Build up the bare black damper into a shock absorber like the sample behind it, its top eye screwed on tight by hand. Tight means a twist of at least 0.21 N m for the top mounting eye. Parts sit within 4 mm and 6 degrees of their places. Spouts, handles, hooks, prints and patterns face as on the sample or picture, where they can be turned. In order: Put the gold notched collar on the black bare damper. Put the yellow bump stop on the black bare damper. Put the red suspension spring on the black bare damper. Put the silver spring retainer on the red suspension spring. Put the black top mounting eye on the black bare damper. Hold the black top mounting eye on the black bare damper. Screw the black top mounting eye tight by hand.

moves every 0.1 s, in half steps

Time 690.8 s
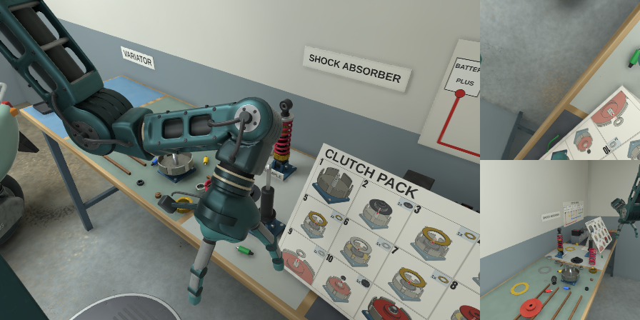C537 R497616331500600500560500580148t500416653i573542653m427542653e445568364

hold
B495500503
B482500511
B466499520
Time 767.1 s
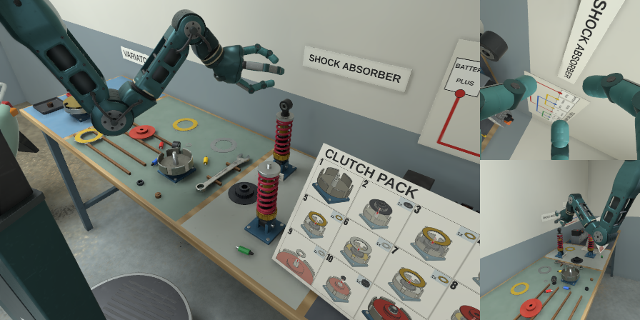C537 R524579447596524515527405484049t500467653i528516652m472516652e427589413

R464540490563560528500
R454548495562562532500
R443556502559560535500
R434560509557560538500
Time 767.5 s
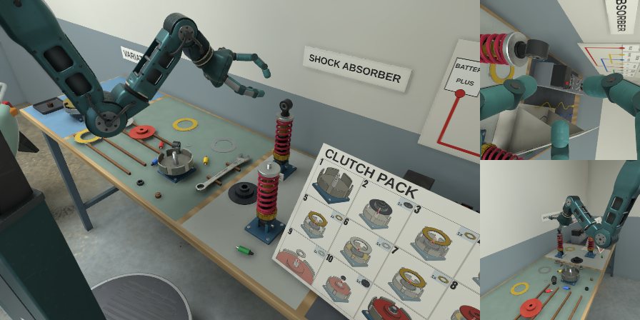C537 R514589445589545489527430434049t500467653i528516652m472516652e422591413

R426562516554558541500
R418560525550556543500
R416558531546552542500
R415552538541546541500
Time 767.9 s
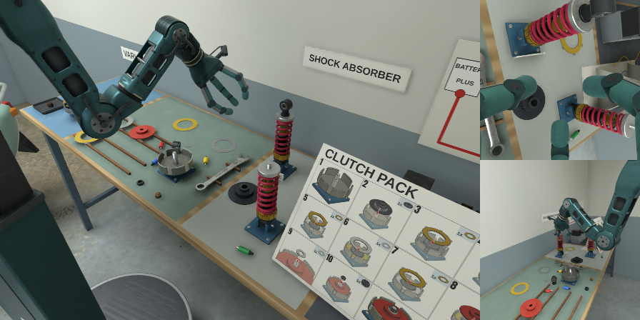C537 R497602449564574479510465407049t500467653i528516652m472516652e418592413

R415548541539542541500
R414542545534538540500
R413538549530536539500
R413534552526532538500
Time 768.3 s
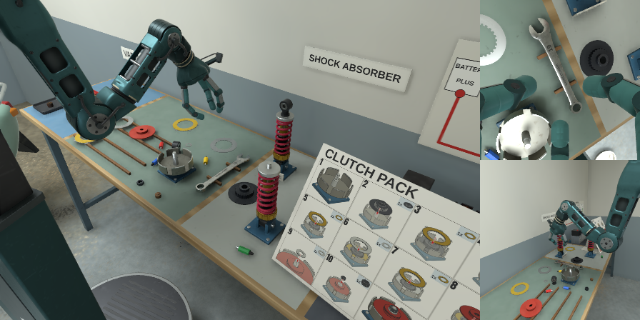C537 R478612459535593486489489401049t500467653i528516652m472516652e414592413

R413534552524526536500
R413536552520522535500
R415542551517518533500
R421552549512510526500
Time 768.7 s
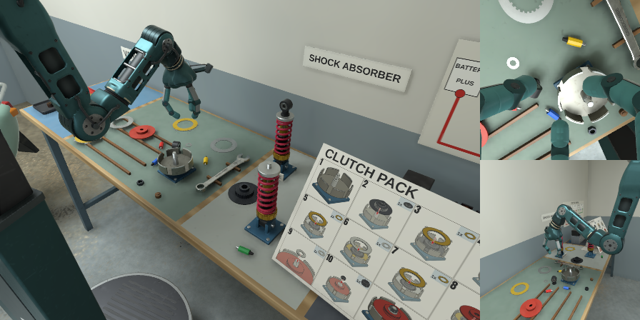C537 R459620470509599496474498403049t500467653i528516652m472516652e411593412

R432564542510502519500
R451574529507498511500
R472574518502496504500
R488560508500496500500
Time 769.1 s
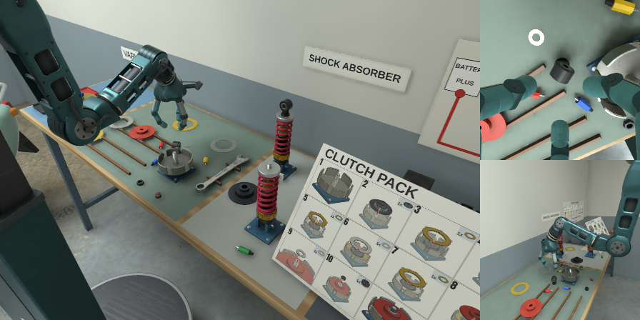C537 R448634477500600499474499403049t500467653i528516652m472516652e406594408

R496542505
R499522502
hold
hold
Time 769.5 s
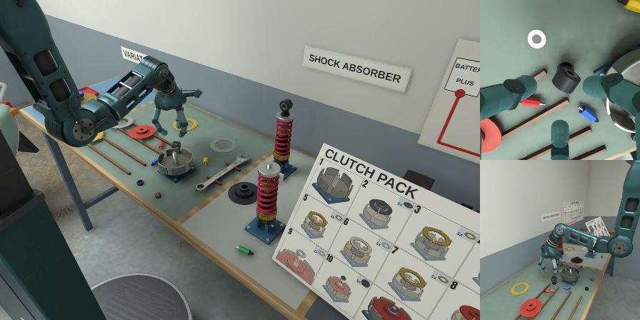C537 R447640477500600499475499403049t500467653i528516652m472516652e406594408

R501506498
R503516497502500501500
R503532497
R501542498
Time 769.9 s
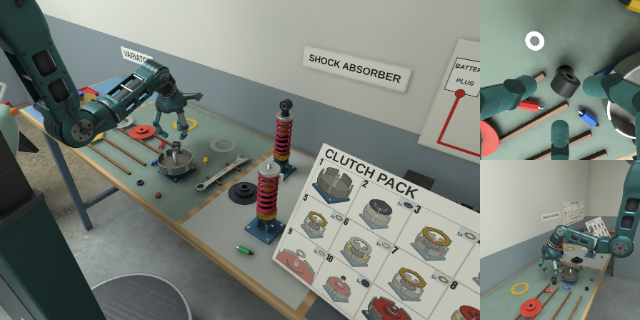C537 R448643477500600500475500403049t500467653i528516652m472516652e405594407

R500544500
R500540500
R500532500
R500524500
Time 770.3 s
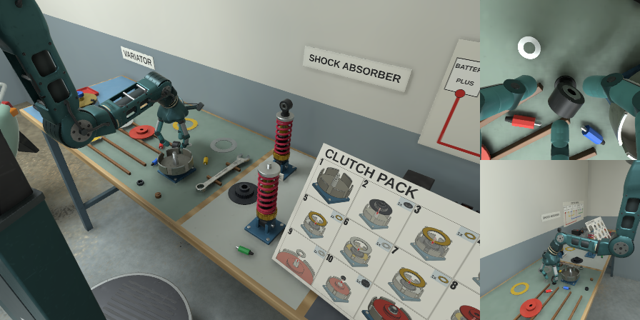C537 R448652477500600500475500403049t500467653i528516652m472516652e405594406

R500512500
R500504500
hold
Rt500506500i496498500m505497500
Rt500512500i491495500m510494500
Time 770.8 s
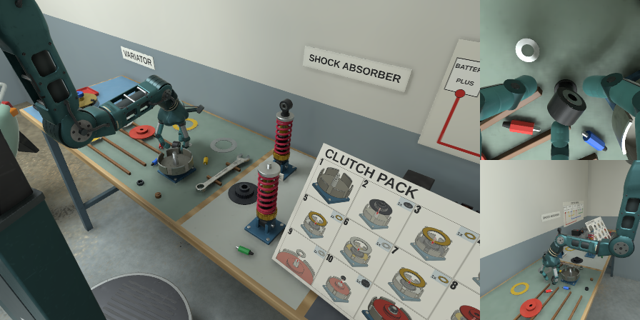C537 R448654477500600500475500403048t500468653i528516652m472516652e405594406

Rt500513500i490494500m510494500
Rt500511500i490494500m510494500
Ri496498500m505497500
Ri496498500m502499500
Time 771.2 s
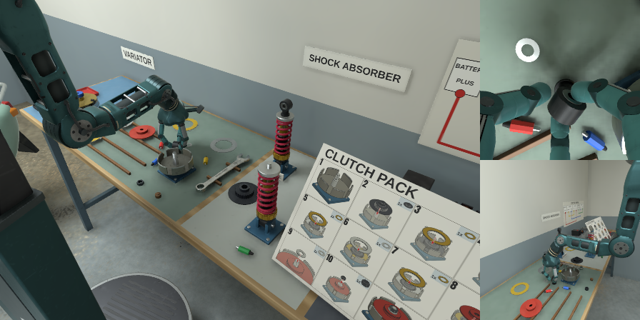C537 R448654477500600500475500403023t500482653i518510653m483510653e405594406

Rt500502499i497498499m504498498
Rt500506497i491495496m509495495
R500492500t500509495i487493493m514492493
R500478500t500509495i486492492m514492492
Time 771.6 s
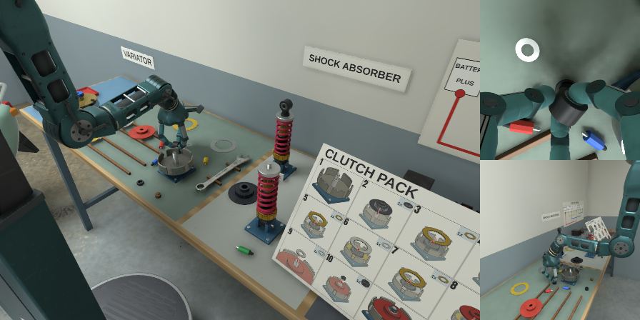C537 R448653477500600500475500403017t500486651i516509652m485509652e405594406

R500456500t500509496i485492492m515491492
R501434498t500510495i484491490m517490490
R507414492t500510495i482490489m518490489
R514400483500502500500
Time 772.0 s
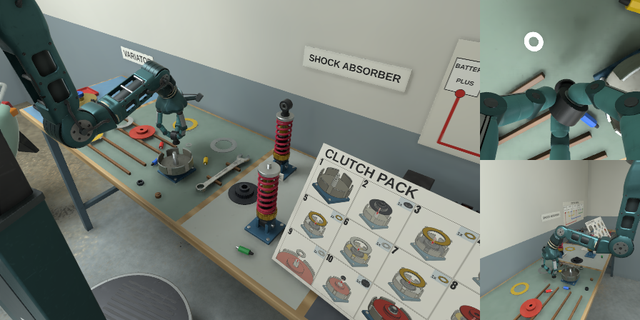C537 R448640476500600500475500403015t500487650i516509651m485509652e405594407

R526402467500508500500i483490490
R540414447499514502500t500509495
R553436429497522500500
R562458419497528500500
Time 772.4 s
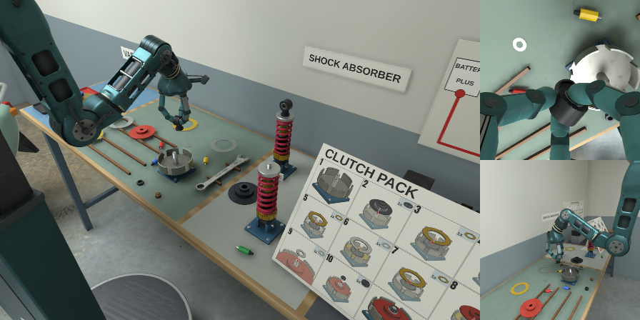C537 R456623466500600500466500406015t500487650i516509652m485508652e408594408

R565474411499530502500
R567484410500532500500
R564488413498532499500
R558490423498528499500
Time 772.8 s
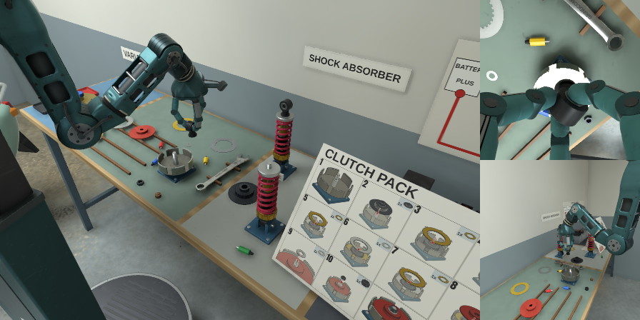C537 R469618448500600501446500416015t500488650i516509652m485508652e410594406

R548492438498522499500
R532496456497516500500
R519498474497510500500
R509498489
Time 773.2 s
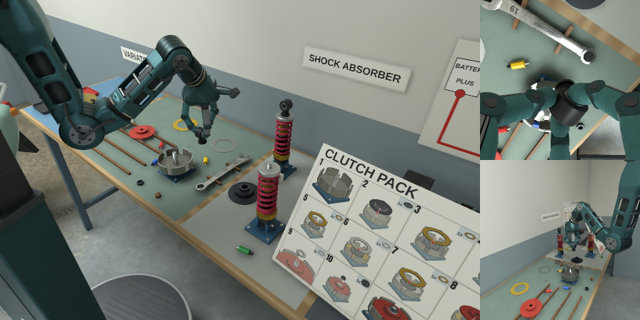C537 R477617438499600500436500423015t500488650i516509652m485508652e413593405

Ri482491490m519490489
hold
Ri482491490m519491489
Ri482491490m519491489 B504500500
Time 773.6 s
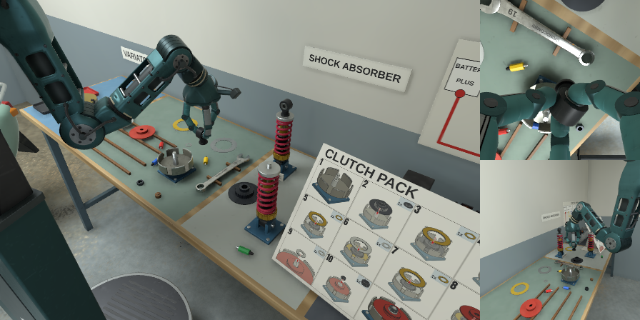C537 R477617438500600500435500424015t500488650i516509652m485508652e413593405

Rt500509496i482491490m519491489 B515500500
Ri482491490m519491489 B526500501
Ri482491490m519491489 B528500502
Rt500508496i482492490m518491489 B518500503
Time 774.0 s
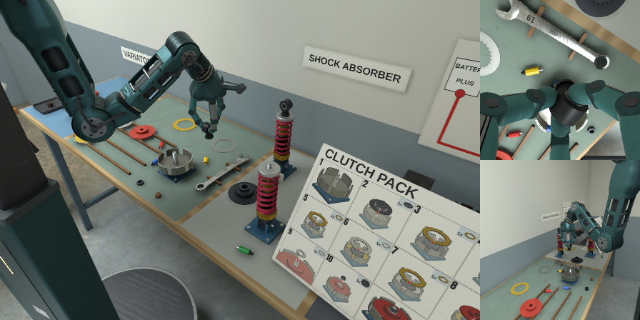C537 R482617447500600499435499424015t500487651i516509652m485508652e416593413

Ri483492491m518492490
Rt500507496i484493491m517492490
Ri484493491m517492490
Ri484493491m517492490
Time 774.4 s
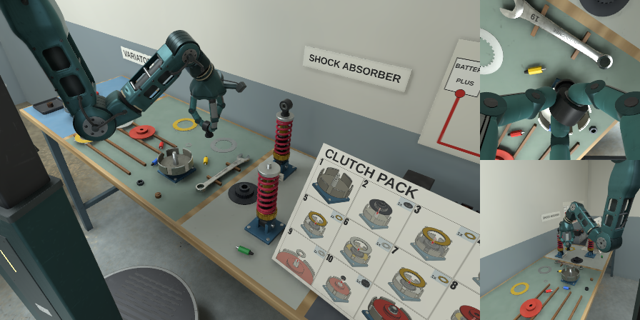C537 R481617446500600500436500423015t500487650i516509652m485508652e417593414

Rt500508496i483492490m518492489
R505504510500500500500t500509496i482492490m519491489
Ri481492490m520491489
Ri481492490m520491489
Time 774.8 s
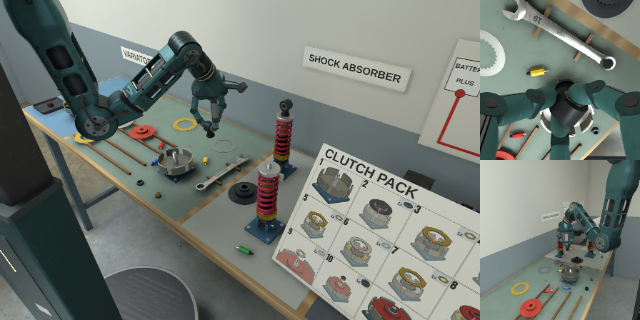C537 R482618448500600500436500424015t500487650i516509652m485508652e417593414

R497496495t500508496i482492490m519492489
Ri483493490m518492489
R503498500t500507496i483493491m518493490
R509494492500504500500i484493491m517493490
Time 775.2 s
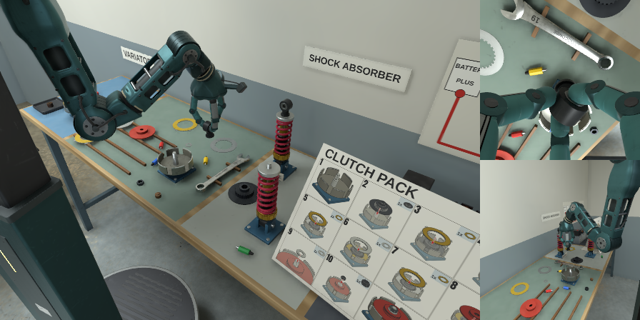C537 R482617447500600500435500424015t500487650i516509652m485508652e417593414

R517486477500510500500i483493491m517493490
R528476458500516500500i482493490m519492489
R538468443500520500500t500508496i481492490m520492489
R547460433500524500500i481492489m520492488
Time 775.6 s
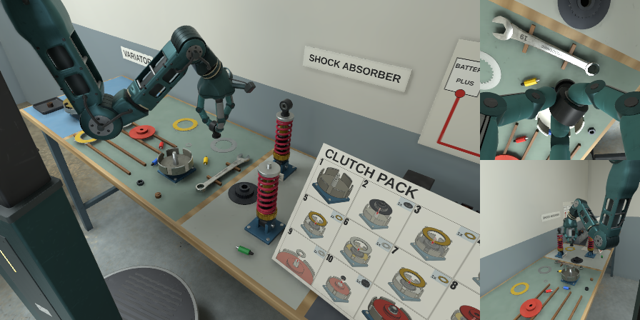C537 R488612437500600501427500432015t500487650i516509652m485508652e421593414

R552456426498526499500i481492489m520492488
R556454422497526500500i481492489m520492488
R556454422499526502500i481492489m520492488
R556454422500524500500i481492489m520492488
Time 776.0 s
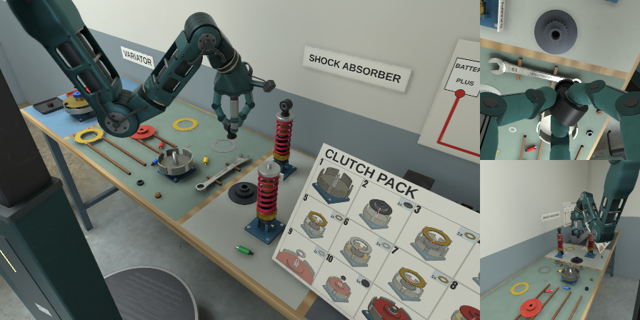C537 R500602421500600500415500447015t500487650i516509652m485508652e434589411

R555454421498522499500i481492489m520492488
R555454421498520499500i481492489m520492488
R555454423500520500500i481493489m520492488
R554456428500518500500i481493489m520492488
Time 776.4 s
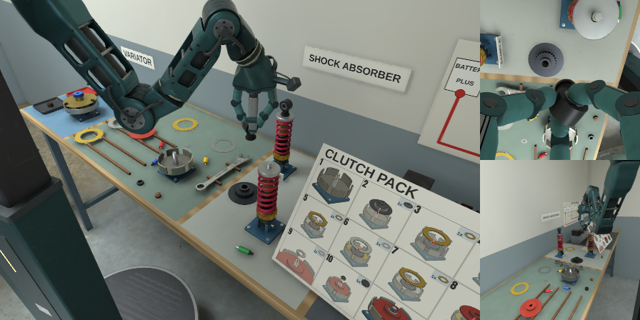C537 R512593405500600501408500460015t500487650i516509651m485508652e447583405

R547464433498516499500i481493489m521492488
R538484443498512499500i481493489m521492488
R527506460498510499500i481493489m521492488
R515520479i481493489m521492488
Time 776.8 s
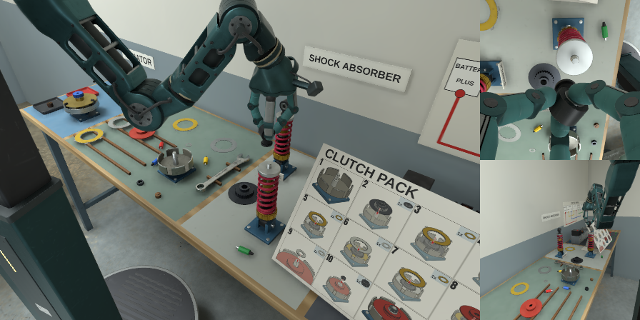C537 R519591394500600500405500468015t500487650i516509651m485508652e454578399

R507524492i481493489m521492488
R501516498i480493489m521492488
Ri480493489m521492487
R500498500500500500500i480493489m521492488
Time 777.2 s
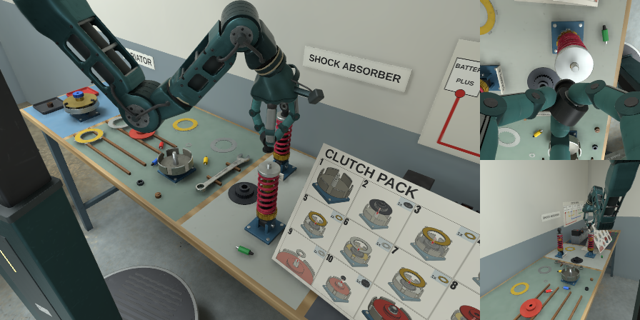C537 R520594394500600500405500468015t500487650i516509651m485508651e453579399

Ri480493489m521492488
R500500497i480493489m521493488
R501506490i480493489m521493487
R503512481i480493489m521493487
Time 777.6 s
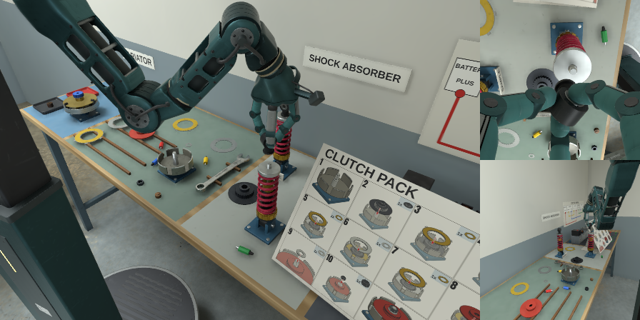C537 R520595393500600500405500468015t500487650i516509651m485508651e453579399

R504518477i480493489m521493487
R503520479i480493489m522492487
R502520489i479493489m522492487
R500520497i479493488m522492487
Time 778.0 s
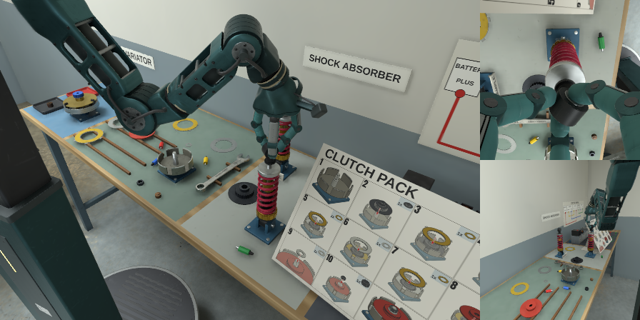C537 R521599389500600500405500468015t500487650i516509651m485508651e452579397

R499516502i479493488m522492487
R502512501i479493488m522492487
R502512501i479493488m522492487
R503510500500504500500i479493488m523492487
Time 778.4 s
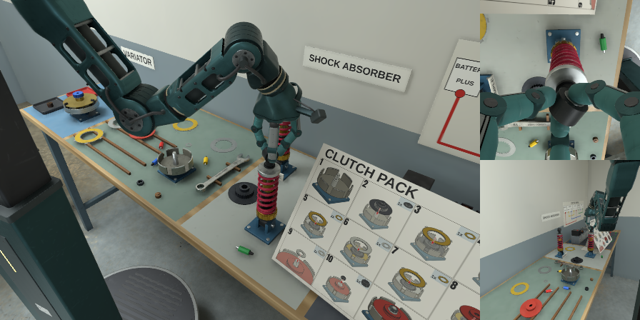C537 R521601389500600500405500469016t500487650i516509651m485508651e451580398

R501506498500518500500i479493489m522492487
R501504498500532500500i479493489m523492487
R503502497500538500500i479493489m523492487
R501500498500536500500i479493489m523492487
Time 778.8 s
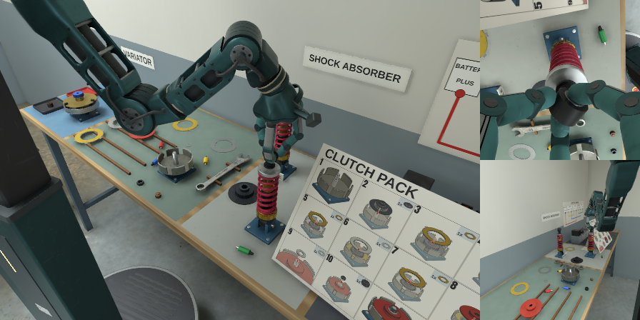C537 R521601389500600500401500489015t500487650i516509651m485509651e450580399

R501500498500522500500i479493489m523492487
Ri479493489m522492487
Ri479493489m522492487
Ri480493489m522492487
Rt500505498i486495493m515495492
Rt500501500i497499499m504499499
Rt500499500i501500500m499500500
Rt500499500i501501500m499501500
Rt500498500i502501500m498501500
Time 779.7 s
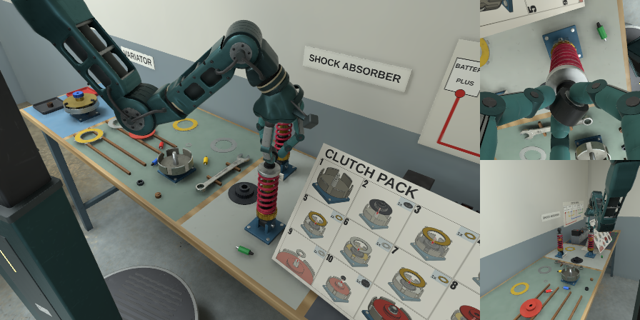C537 R521601389500600500400500496019t500485651i517510652m484510652e450581400

Rt500497500i502501500m498501500
Rt500492500i506504500m494504500
Rt500491501m494504500
Rt500492501
Ri501501501m498501501
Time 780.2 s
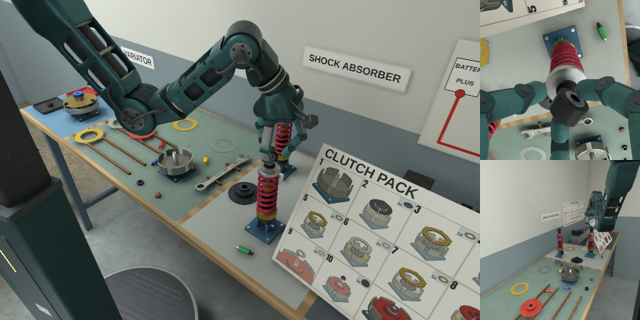C537 R521601389500600500400500496034t500476652i523513652m478513652e450581400

R497500500500496500500t500494501i503502501m497502501
R489498498500486500500t500492501i506503501m494503501
R479496503500480500500
R474498518500486500500t500496500i504502500
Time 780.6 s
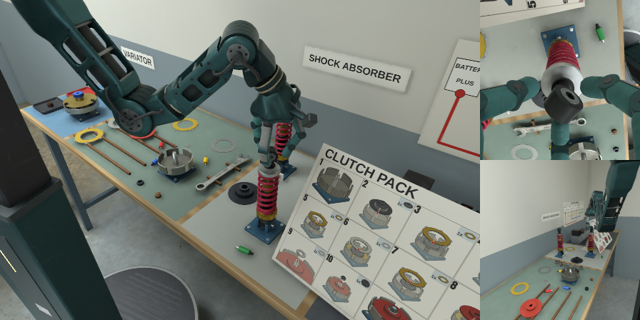C537 R519601389500600500401500488047t500468653i527516653m473516653e449581399

R472498529
R468500531
R465500523
R462500504
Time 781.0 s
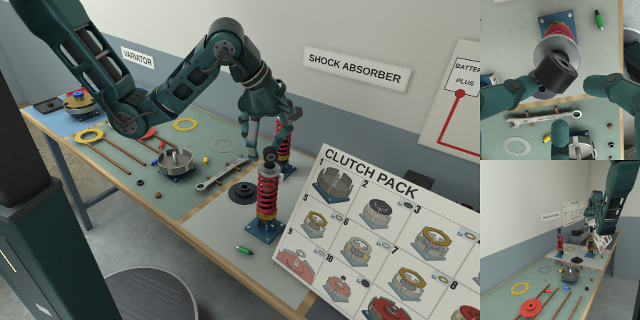C537 R512601394500600500401500485050t500467652i529517653m472516653e444584402

R469500490
R492500485
R513500488500498500500
R525500490500496500500
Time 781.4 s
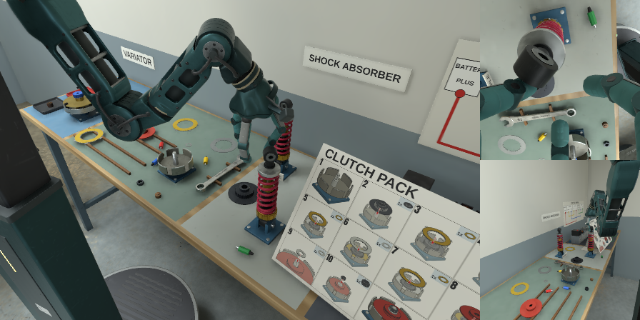C537 R510601392500600500401500485050t500467652i529517653m472516653e443585401

R525500487500494500500
R522500474500494500500t500499500
R515500461500494500500
R501500453500494500500
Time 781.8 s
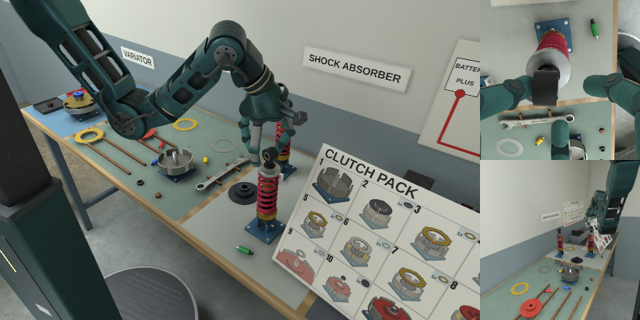C537 R514601388500600500402500480051t500466653i529517653m472516653e446583398

R482500456500494500500
R467500471500494500500
R457500492500494500500
R457500516500492500500t500505499
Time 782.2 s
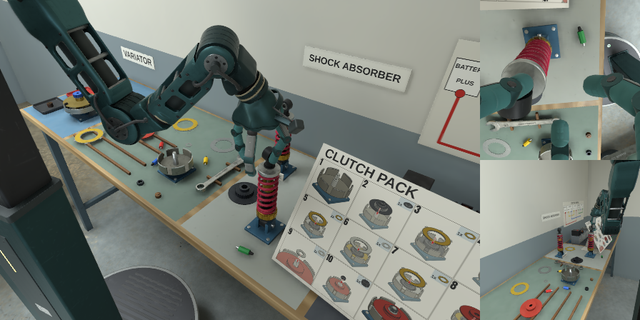C537 R509601382500600500403500476052t500463653i529517653m472516653e443584396

R470500532500492500500t500505499
R491502545500492500500t500504500
R512504544499492502500
R532504533499490502500t500497501
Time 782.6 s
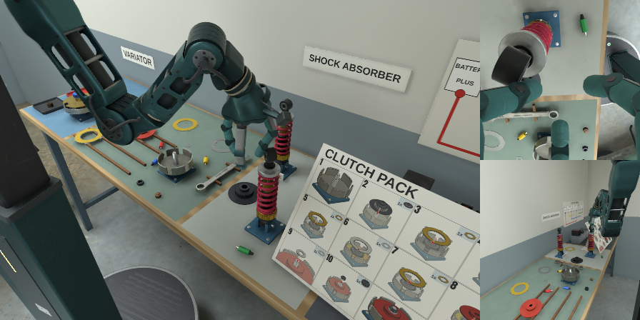C537 R506601388500600500404500472046t500473651i529517653m472516653e441586399

R544504514502492501500t500494502
R545502491500492500500t500492502
R538500472500492500500t500492502
R521500457500494500500t500493501
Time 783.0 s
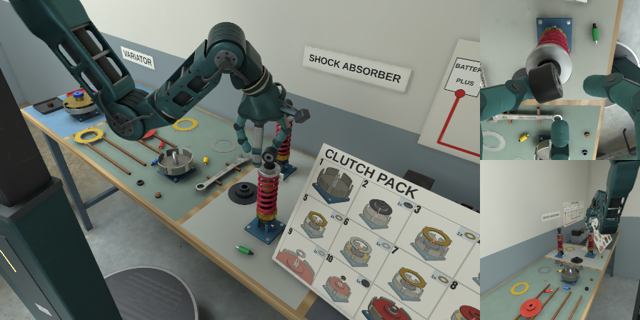C537 R514601389500600500406500465050t500467653i529517653m472516653e446583397

R501500453500494500500
R480500462500494500500t500501499
R466500476500494500500t500503499
R457500495500494500500t500505499
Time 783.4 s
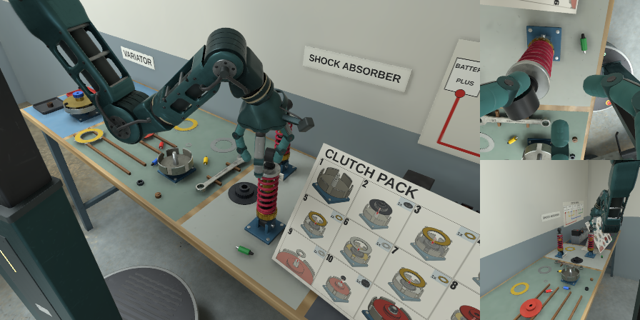C537 R512602381500600500408500461055t500460654i529517653m472516653e446582394

R460500516500492500500t500507499
R473500535500492500500t500508498
R489502546500490500500
R513504546499490502500
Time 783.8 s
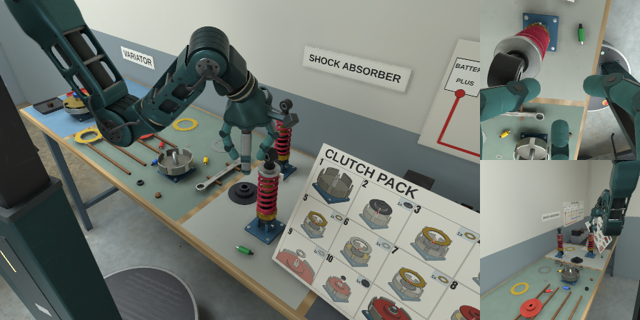C537 R506601384501600500410501457047t500472651i529517653m472516653e442585396

R533504536500490503500
R545504512502492501500t500494502
R546502489500494500500t500493502
R534500469500494500500t500493502
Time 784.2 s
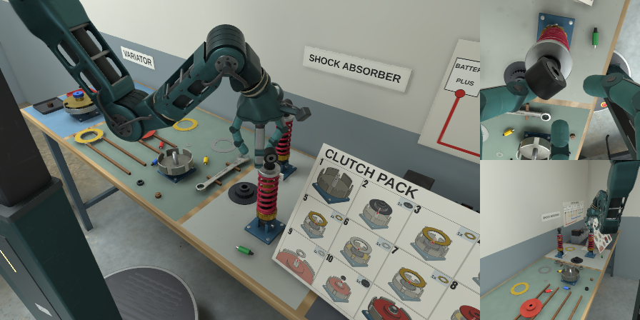C537 R513602389500600500412500452049t500469652i529517653m472516653e446582396

R518500457500494500500
R499500455500494500500t500499501
R480500462498494499500t500502500
R464500477500492500500t500504500
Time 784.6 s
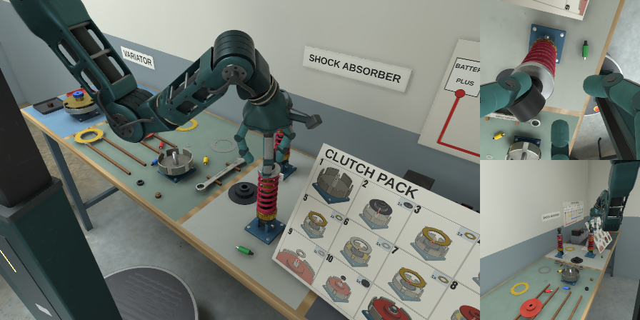C537 R514602381500600500415500447054t500461654i529517653m472516653e448580392

R457500495500492500500t500506499
R462502517500492500500t500507499
R473502535500492500500t500505499
R491502548500492503500t500502499
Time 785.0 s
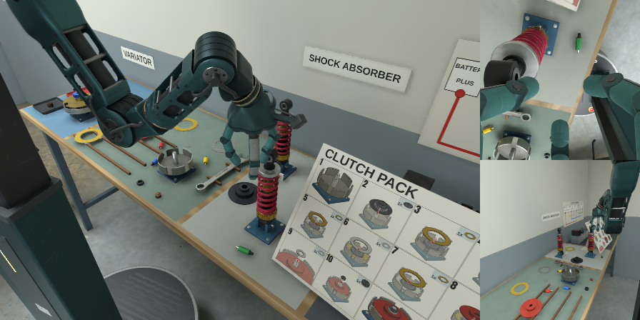C537 R507602381501600500417501444048t500470652i529517653m472516653e444583393

R513502546500492503500
R535504533499490502500t500495501
R545504512500490500500t500493502
R546502487500492500500t500493502
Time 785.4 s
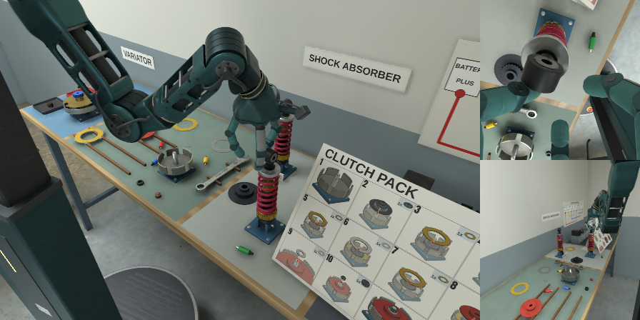C537 R512602388500600500421500438047t500471651i529517653m472516653e447582395

R536500470500494500500t500493502
R518500457500494500500
R498500456500494500500
R479500463500494500500t500503499
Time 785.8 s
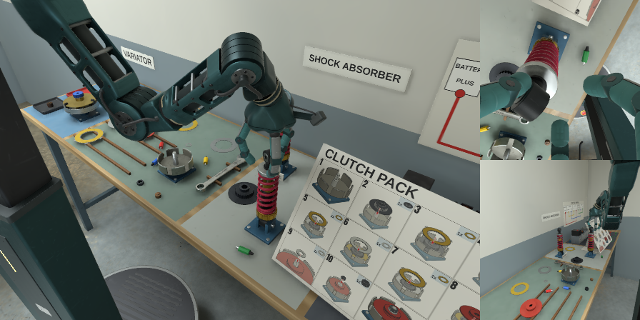C537 R516602381499600500424500435054t500461654i529517653m472516653e451579391

R464500477500494500500t500505499
R457500498500492500500t500506499
R460500519500492500500t500507498
R473502538500492500500
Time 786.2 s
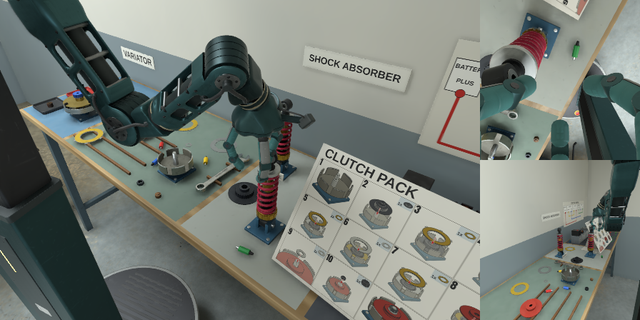C537 R509602378500600500427500432049t500468652i529517653m472516653e446581390

R492504549499492502500
R516502546499490502500
R535504533500490503500t500495502
R545504509502492501500t500494502
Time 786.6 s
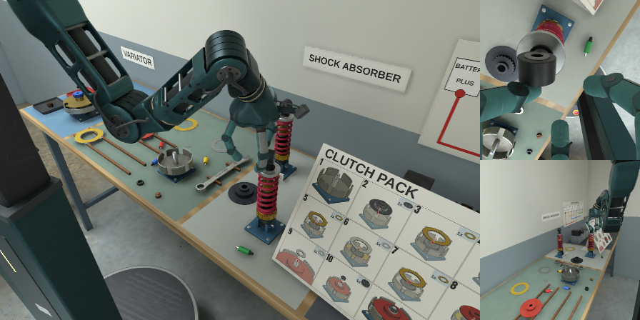C537 R510602387500600500431500427047t500471651i529517653m472516653e447581393

R542502491500494500500t500493502
R527500484
R515498486t500497501
R506498490t500501500
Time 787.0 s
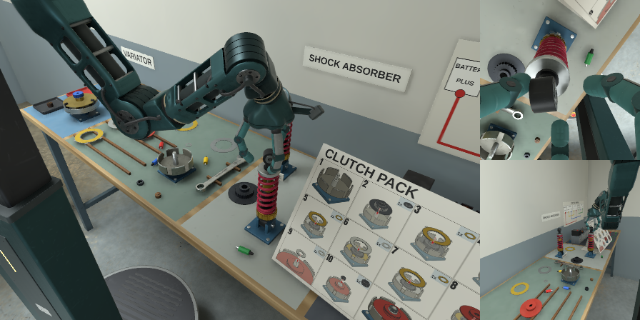C537 R516603385500600500434500425053t500462653i529517653m472516653e451578392

R504500498t500503500
R501500517t500505499
R501500530t500505499
R499500523t500504499
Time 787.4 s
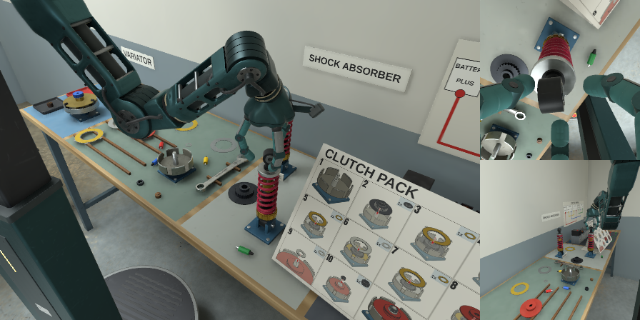C537 R517603388500600500433500425051t500465653i529517653m472516653e451579394

Rt500501500
hold
R500500500
R501500498500496500500t500504500i496498500m503498500
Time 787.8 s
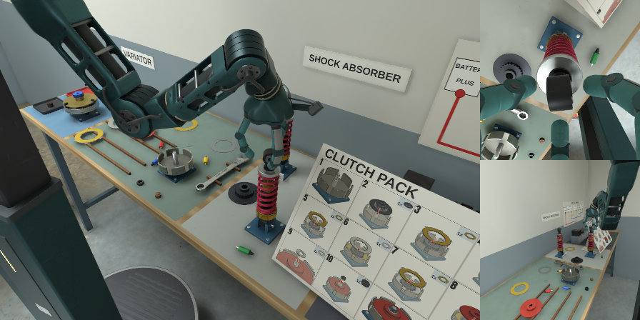C537 R516603389500600500433500426050t500467653i529517653m472516653e451579394

R501500498500484500500t500506498i493496498m507496498
R501500498501476498500t500502500i499499500m501499500
Rt500501500i499500500m501500500
R500498500500494500500
